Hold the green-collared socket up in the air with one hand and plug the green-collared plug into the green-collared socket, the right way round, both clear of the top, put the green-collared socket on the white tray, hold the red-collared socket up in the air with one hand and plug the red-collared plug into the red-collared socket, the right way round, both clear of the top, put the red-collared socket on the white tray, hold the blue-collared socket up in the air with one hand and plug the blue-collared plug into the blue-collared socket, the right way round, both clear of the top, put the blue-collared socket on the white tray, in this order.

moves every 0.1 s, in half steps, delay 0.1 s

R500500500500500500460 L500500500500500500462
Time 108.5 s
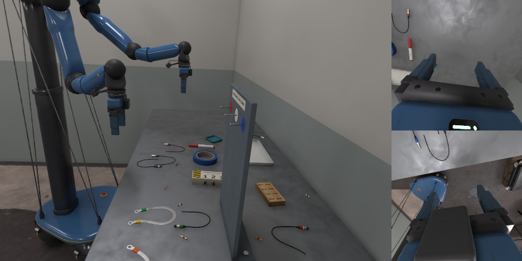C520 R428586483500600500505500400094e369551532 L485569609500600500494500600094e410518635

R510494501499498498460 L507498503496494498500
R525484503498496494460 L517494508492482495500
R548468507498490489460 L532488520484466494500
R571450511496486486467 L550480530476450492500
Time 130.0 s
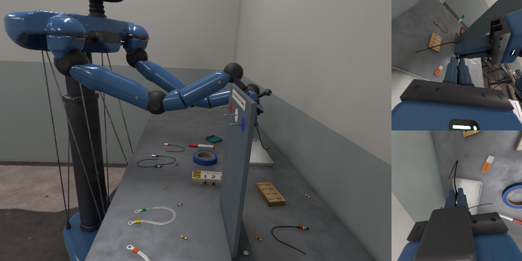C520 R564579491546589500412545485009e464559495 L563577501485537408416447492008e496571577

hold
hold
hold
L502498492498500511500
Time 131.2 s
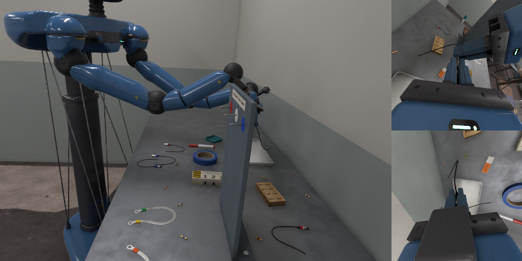C520 R564578491546589500412545485009e464559495 L563576499490540409411456490009e495573576

L503500491496500519500
L502500499495500515500
L498498508
L496498512
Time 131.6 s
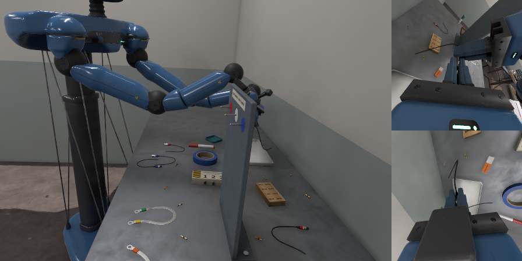C520 R564579492545589500412545485009e464559496 L563577500485537408416447492009e497570577

L496498512
L498498508
L500500507
hold
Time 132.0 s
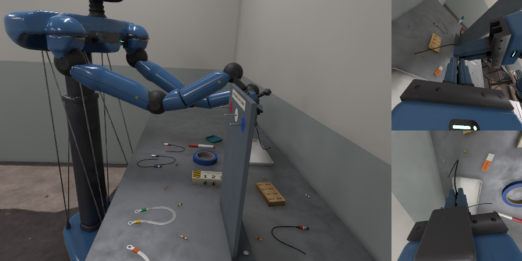C520 R564579493545589502412545485009e464559496 L563577501486536408416447492009e496572577

hold
hold
hold
hold
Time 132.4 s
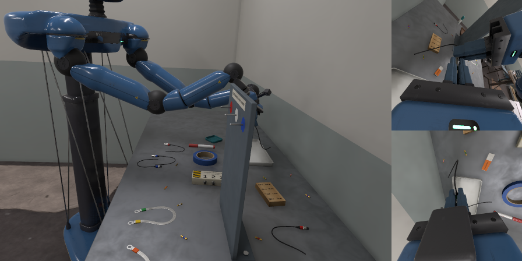C520 R564579493545589502412545485009e464559496 L563577501486536408416447492009e496572577

hold
hold
hold
hold
hold
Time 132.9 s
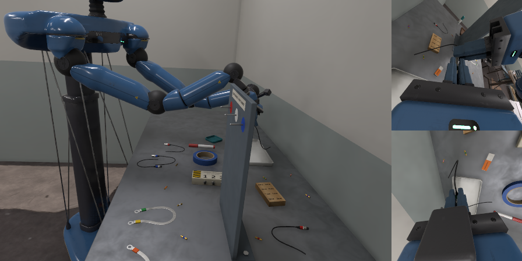C520 R564579493545589502412545485009e464559496 L563577501486536408416447492009e496572577

hold
hold
L500500500500500500500
hold
R500498496
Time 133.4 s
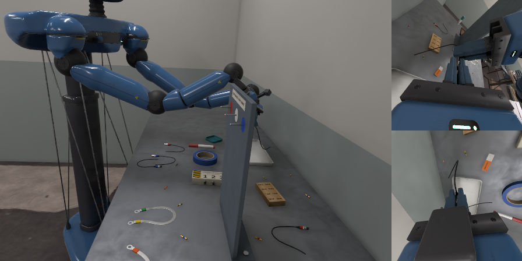C520 R564579493545589501412545485009e464559496 L563577501486536408416447492009e496572577

L499498503
L500498500
hold
L498500501
hold
